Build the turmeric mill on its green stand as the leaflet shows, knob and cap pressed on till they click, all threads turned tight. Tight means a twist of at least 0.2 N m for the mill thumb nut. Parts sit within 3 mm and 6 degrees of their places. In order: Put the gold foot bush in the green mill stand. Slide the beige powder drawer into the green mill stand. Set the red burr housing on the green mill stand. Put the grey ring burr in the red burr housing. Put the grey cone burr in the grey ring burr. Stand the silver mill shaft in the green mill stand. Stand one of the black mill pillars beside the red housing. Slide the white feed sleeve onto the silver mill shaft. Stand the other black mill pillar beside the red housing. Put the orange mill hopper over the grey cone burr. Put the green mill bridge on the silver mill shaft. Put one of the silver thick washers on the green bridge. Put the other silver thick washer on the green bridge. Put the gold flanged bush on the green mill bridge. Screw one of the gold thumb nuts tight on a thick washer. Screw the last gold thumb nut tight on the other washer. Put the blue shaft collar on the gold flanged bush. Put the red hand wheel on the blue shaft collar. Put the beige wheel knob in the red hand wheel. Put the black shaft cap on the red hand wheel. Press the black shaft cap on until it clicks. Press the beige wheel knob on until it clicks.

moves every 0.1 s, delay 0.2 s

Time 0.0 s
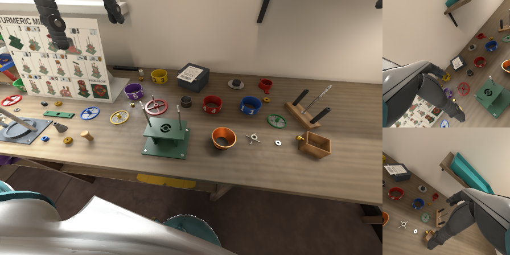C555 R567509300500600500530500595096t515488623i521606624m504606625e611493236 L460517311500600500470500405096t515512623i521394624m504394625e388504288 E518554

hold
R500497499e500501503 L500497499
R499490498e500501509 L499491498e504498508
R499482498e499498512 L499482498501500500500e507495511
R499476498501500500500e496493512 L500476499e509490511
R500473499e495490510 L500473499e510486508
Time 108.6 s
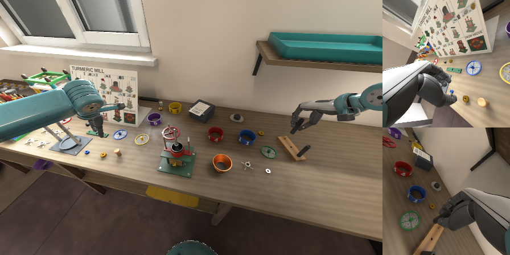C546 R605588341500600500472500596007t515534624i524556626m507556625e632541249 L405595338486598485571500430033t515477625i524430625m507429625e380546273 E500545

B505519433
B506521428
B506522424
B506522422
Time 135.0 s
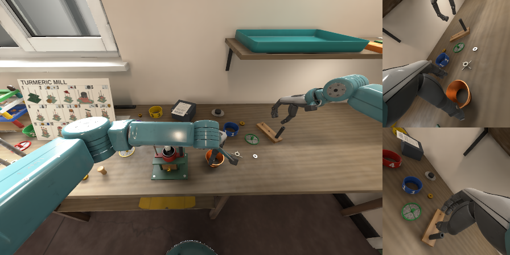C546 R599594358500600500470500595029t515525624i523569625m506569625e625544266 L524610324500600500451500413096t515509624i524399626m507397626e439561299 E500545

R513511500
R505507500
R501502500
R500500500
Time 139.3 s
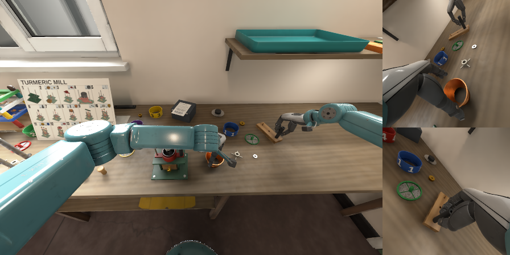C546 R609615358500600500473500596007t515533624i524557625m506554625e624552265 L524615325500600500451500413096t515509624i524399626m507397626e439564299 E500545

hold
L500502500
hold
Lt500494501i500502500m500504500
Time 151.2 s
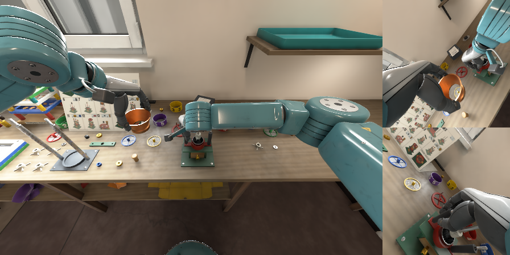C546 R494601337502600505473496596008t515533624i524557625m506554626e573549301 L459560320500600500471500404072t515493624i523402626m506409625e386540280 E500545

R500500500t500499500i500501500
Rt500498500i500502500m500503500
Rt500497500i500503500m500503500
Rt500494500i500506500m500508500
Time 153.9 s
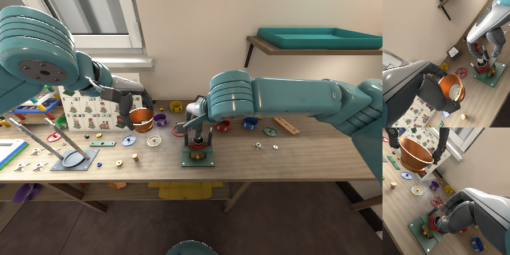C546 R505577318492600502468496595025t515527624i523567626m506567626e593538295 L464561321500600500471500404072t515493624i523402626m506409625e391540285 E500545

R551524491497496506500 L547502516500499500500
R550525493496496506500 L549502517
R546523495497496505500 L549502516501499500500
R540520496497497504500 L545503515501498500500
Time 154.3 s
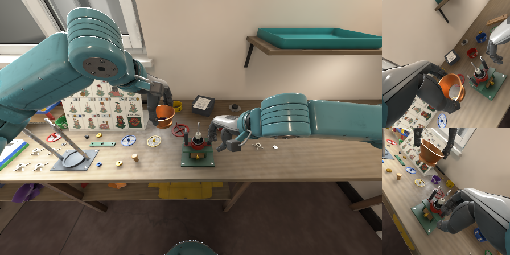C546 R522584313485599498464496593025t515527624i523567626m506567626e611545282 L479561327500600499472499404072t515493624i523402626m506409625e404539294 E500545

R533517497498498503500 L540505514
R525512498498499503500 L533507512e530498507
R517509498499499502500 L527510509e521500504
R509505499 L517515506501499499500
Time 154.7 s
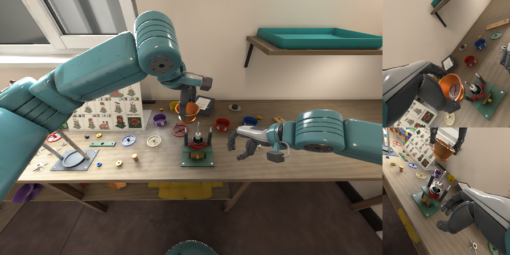C546 R538593311479597493460498592025t515527624i523567626m506567626e626547263 L497563333499600500474499403072t515493624i523402626m506409625e422538301 E500545

L509521503
L503529501
L501534500
L500533500
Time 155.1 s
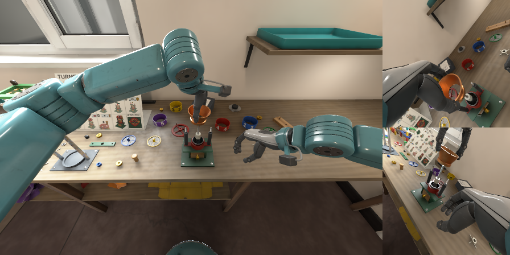C546 R543595311477597492459498591025t515527624i523567626m506567626e629547257 L506569336500600500475500403072t515493624i523402626m506409625e429540302 E500545

L500529500
L499523500
L499517500
hold
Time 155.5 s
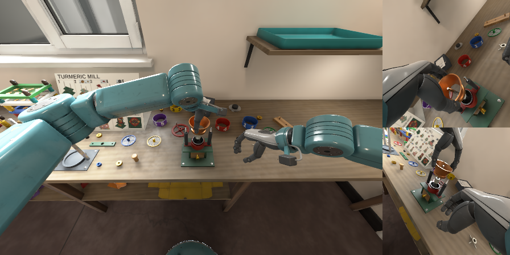C546 R543595311477597492459498591025t515527624i523567626m506567626e629547257 L506582336500600501475500403072t515493624i523402626m506409625e428548301 E500545

L500503500
hold
hold
hold
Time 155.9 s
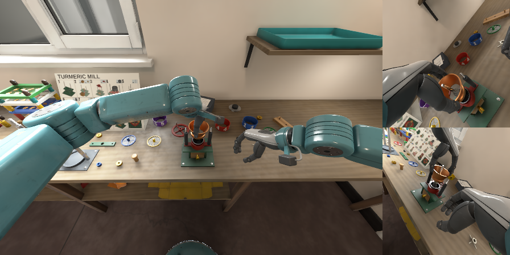C546 R543595311477597492459498591025t515527624i523567626m506567626e629547257 L506587336500600501475501403072t515493624i523402626m506409625e428550301 E500545

L500500500
L500503500
L500505500500500499500
L500506500
L500505499
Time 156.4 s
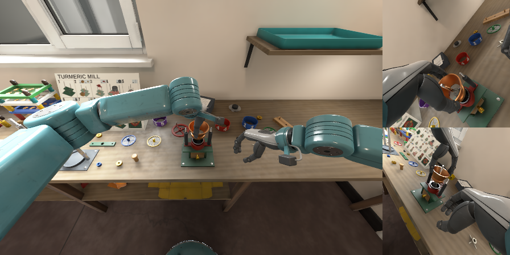C546 R543595311477597492459498591025t515527624i523567626m506567626e629547257 L506588336500600501475501403072t515493624i523402626m506409625e428551301 E500545

L500505499
L500506500500500499500
L500506500e497501500
L500506500
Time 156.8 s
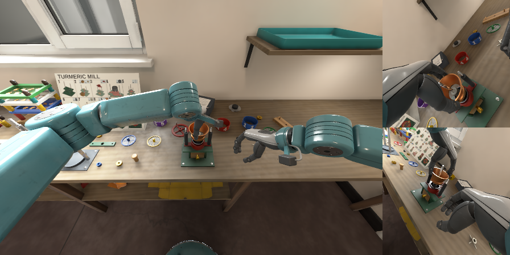C546 R543595311477597492459498591025t515527624i523567626m506567626e629547257 L506590336501600501475501403072t515493624i523402626m506409625e427552300 E500545

L500505500
L500505500500501499500
L499505500
L499506500
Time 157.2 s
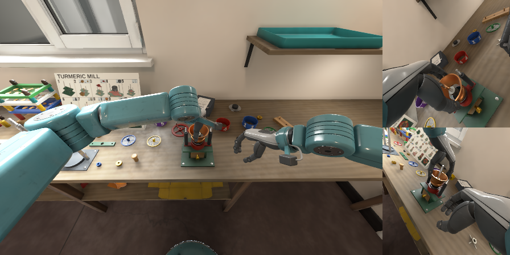C546 R543594311477597492459498591025t515527624i523567626m506567626e629547257 L506592336502600501475501403072t515493624i523402626m506409625e426553300 E500545

L500506500
L500506500500500499500
L500506500
L500506500
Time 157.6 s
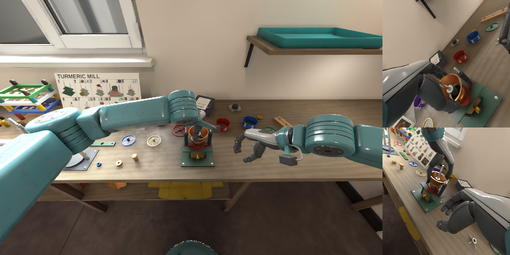C546 R543594311477597492459498591025t515527624i523567626m506567626e629547257 L506595336503600501474501403072t515493624i523402626m506409625e426555300 E500545

L500505500
L500504500t499497500m500503500
Lt500501500m500501500
L500501500i500499500m500499500
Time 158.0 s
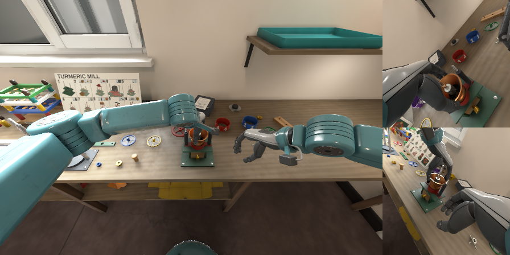C546 R543595311477597492459498591025t515527624i523567626m506567626e629547257 L506597336503600501474501403072t515493624i523402626m506409625e425556299 E500545

Lt500502500i500498500m500498500
Lt500502500i500497500m500498500
Lt500503500i500497500m500497500
Lt500512500i500496499m500493500
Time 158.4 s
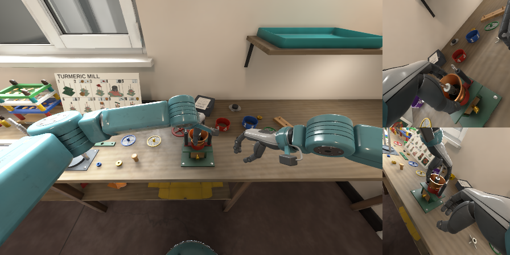C546 R543594311477597492459498591025t515527624i523567626m506567626e629547257 L506597336503600501474501403076t515495624i524401626m506407625e425556299 E500545

Lt500511500i500496499
hold
Li500499500
hold
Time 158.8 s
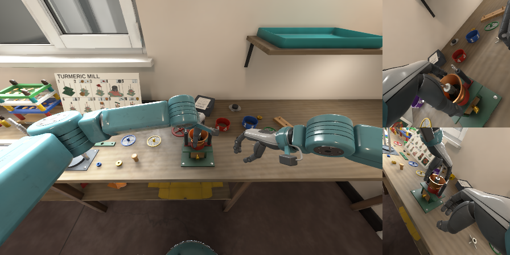C546 R543594311477597492459498591025t515527624i523567626m506567626e629547257 L506597336503600501474501403092t515506624i524397625m507400625e425556299 E500545

Li500502500
Li500503500
Li500503500
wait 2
Rt500496501i500506501m500496497
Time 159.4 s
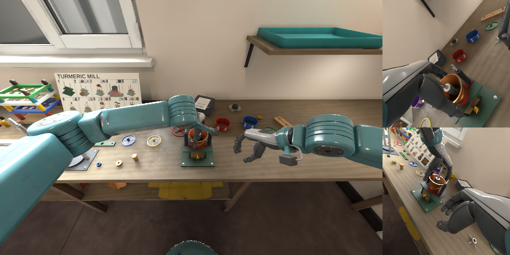C546 R543594311477597492459498591025t515527624i523567626m506567626e629547257 L506597336503600501474501403092t515507624i523400625m507400625e425556299 E500545

Rt500484502i498519502m499484485
Rt500471501i495529501m499476467
Rt501469499i495531498m500482461
Rt500474497i494522496m501492465
Rm501498482
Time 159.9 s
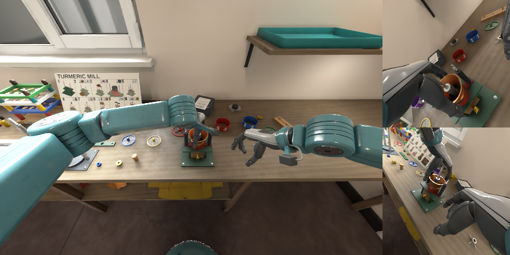C546 R543594311477597492459498591052t515502626i520594627m505544595e629547257 L506597336503600501474501403092t515507624i523400625m507400625e425556299 E500545

Rt500493498i497504498m501499492
Rm500500496
L500498500
L500490500
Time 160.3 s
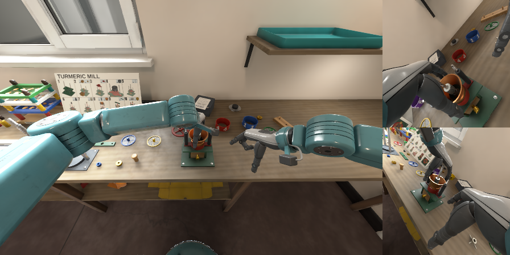C546 R543594311477597492459498591071t515488623i516605624m506543577e629547257 L506597336503600501474501403092t515507624i523400625m507400625e425556299 E500545

L500480500
L500469500
R499500500t500502501i500491502 L500462500e503477504
R491500498499500501500t500508501i500485502 L500460500
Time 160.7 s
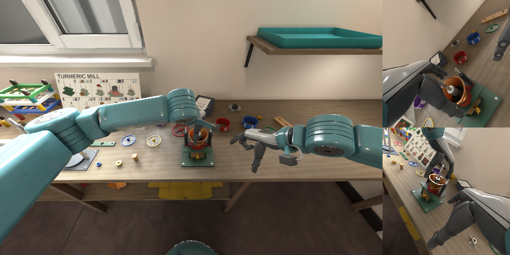C546 R543594311477597492459498591072t515488623i515605623m506543575e629547257 L506592336503600501474502403092t515507624i523400625m507400625e425554300 E500545

R480501496499499502500t500511501i500483496e492501516 L499463500
R468501494499499502500t500513501i500487492 L494471499500503500500
R458500493499499503500t500510501i500489485 L488477497500507501500
R450500492499499504500i501489486 L477481495500512501500
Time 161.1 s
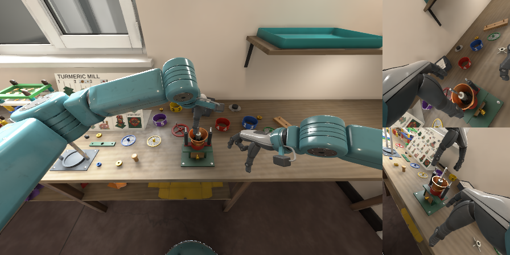C546 R536595309475596491458498591053t515497625i515586621m506543575e626548263 L505575336503600501473502404092t515507624i523400625m507400625e426544301 E500545

R446501492499499504500t500502498i501490491 L468483494500516500500
R444501496498499504500t500504494i500497496 L461484493500518500500
R444501502498499504500t500509487i500497499e455512540 L459485492500519500500
R445501511498499504500t501512483e453509536 L459485491501520500500
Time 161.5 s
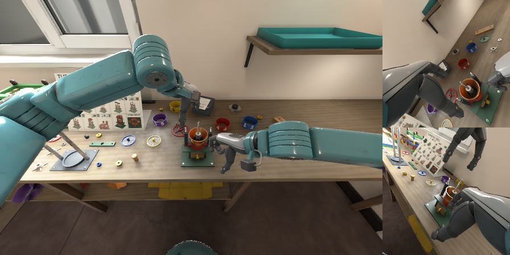C546 R517595306471595489457497590041t515504625i516575608m506543575e616552276 L495568334503600500457502410092t515507624i523400625m507400625e416543299 E500545

R447501519499499504500t501511486e454508530 L459486491501520500500
R451501527499499504500t501508494e457506524 L458487492500519501500
R455501533499499504500t499498503i500497499m500500499 L458487492500519501500
R460501536499499504500t500501499i500499500m501500500 L458487491500519500500
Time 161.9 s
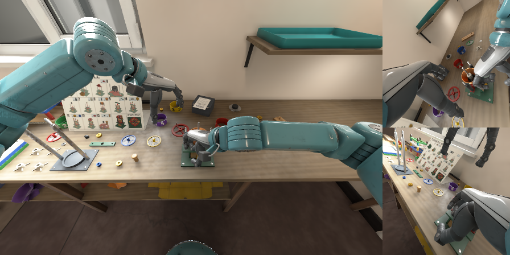C546 R494595312466593486456498590026t516517608i516573608m506543575e597557291 L478562330503600501433503426092t515507624i523400625m507400625e399543291 E500545

R465500536499499504500i500499500 L458487491500520500500
R471500532499499504500t500505496i500498500m500500498 L459487492500520500500
R476500527t501502498i500501500m499500500 L460488492501519501500e482496481
R482501520500500502500t500501499i500499500 L463489493501517501500
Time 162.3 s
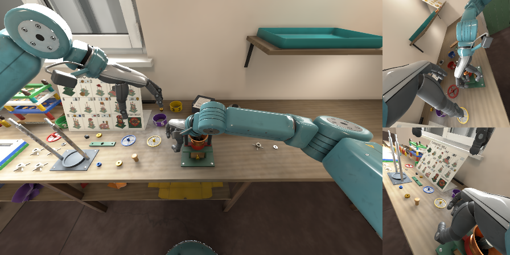C546 R477596325462591483454498589024t516519607i517572607m507543574e581558298 L461557326503600501415503447092t515507624i523400625m507400625e387543281 E500545

R488500514t501501500i500501500m500500501 L468490494500514500500
R494500508i500501500 L476493495500511500500
R498500504501500501500 L483495497500508501500
L491497498500505501500
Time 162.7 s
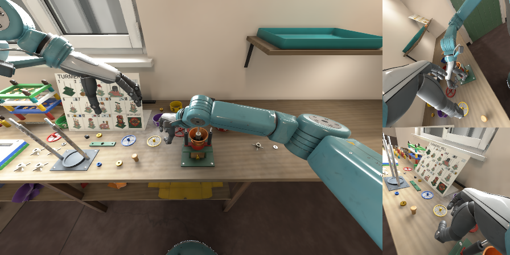C546 R470596333460590482454498589022t517521606i517571607m506543574e572558300 L446552323504600501405504468092t515507624i523400625m507400625e380542274 E500545

hold
hold
hold
B500502499
B500508497
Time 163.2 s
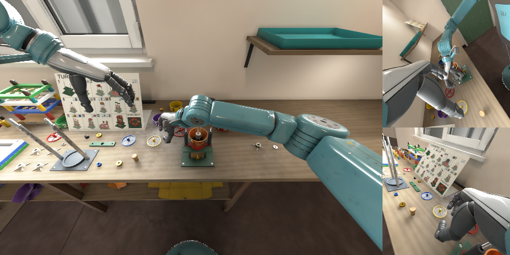C546 R470596333459590483454496589022t517522606i517573607m506543574e572559300 L443551323503600501404503474092t515507624i523400625m507400625e379542273 E500545

R500500500 B500517495
B500526492
L498501500 B501535489
B501542486
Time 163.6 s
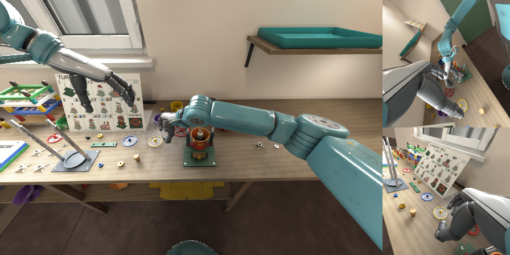C546 R470596333459590483454496589022t517522606i517573607m506543574e572559300 L443551323503600501404503473092t515507624i523400625m507400625e380542273 E500545

B501549483
B501555482
B501560480
B501564479
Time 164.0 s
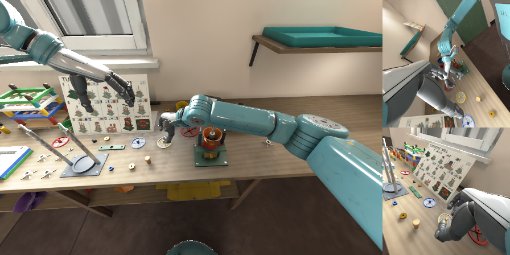C546 R470596333459590483454496589022t517522606i517573607m506543574e574559300 L443551323503600501404503473092t515507624i523400625m507400625e382542272 E500545

B501568478
B501569477
B502570477
B502569477
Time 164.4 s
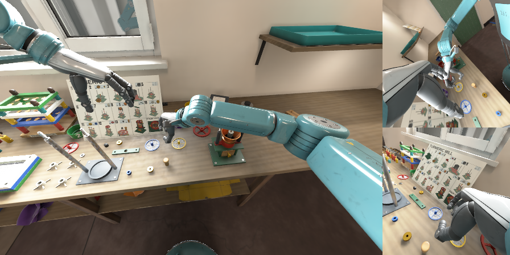C546 R470596333459590483454496589022t517522606i517573607m506543574e575559300 L443551323503600501404503473092t515507624i523400625m507400625e382542272 E500545

B502567478
B501564479
B501560480
B501555481
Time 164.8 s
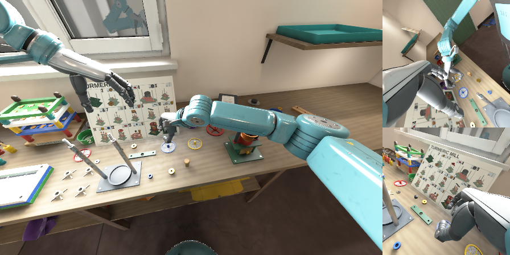C546 R470596333459590483454496589022t517522606i517573607m506543574e572559300 L443551323503600501404503473092t515507624i523400625m507400625e379542273 E500545

B501549483
B501543486
B500535489
B500526491
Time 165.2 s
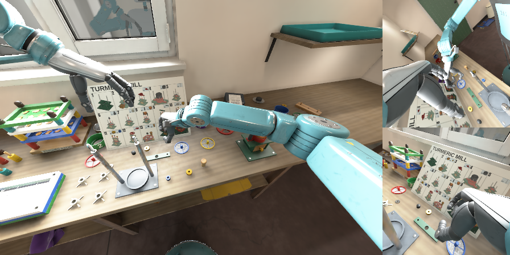C546 R470596333459590483454497589022t517522606i517573607m506543574e574559300 L443551323503600501404503473092t515507624i523400625m507400625e382542272 E500545

B500518494
B500509497
hold
hold
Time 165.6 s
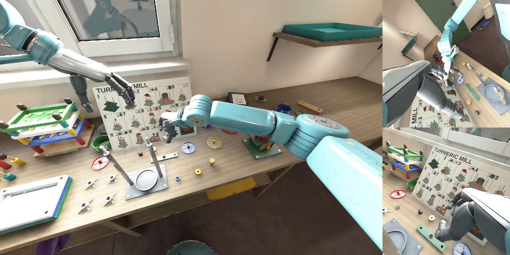C546 R470596333459590483454497589022t517522606i517573607m506543574e572559300 L443551323503600501404503473092t515507624i523400625m507400625e380542273 E500545

hold
hold
hold
Li500499500m500502500
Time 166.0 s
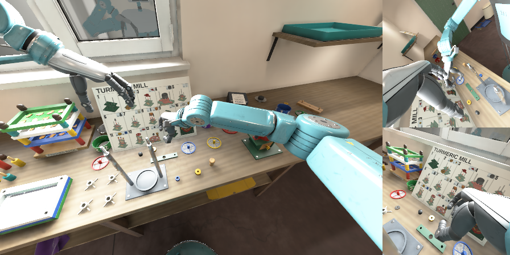C546 R470596333459590483454496589022t517522606i517573607m506543574e572559300 L443551323503600501404503473092t515507624i523400625m507400625e379542273 E500545

Lt500501500i498498500m499517497
Lt500503499i495496499m498545481
Lt500505499i493496499m499550462
Li494497499m501538457
